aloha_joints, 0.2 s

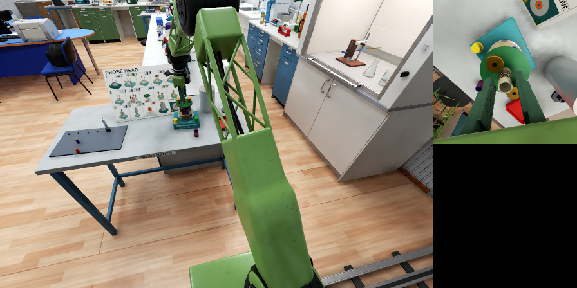R joints -10 41 83 0 56 -59, 944 149 165, 0 0 -100, 93 -36 0, 32. Torso joints 633. Base. Camera 20 176 679, 71 -16 -69, -22 -97 0
[-0.167, 0.716, 1.443, 0.000, 0.983, -1.030, 0.31, 0.633, 0.000, 0.000, 0.000]

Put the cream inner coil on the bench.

[-0.167, 0.716, 1.443, 0.000, 0.983, -1.030, 0.14, 0.633, 0.000, 0.000, 0.000]
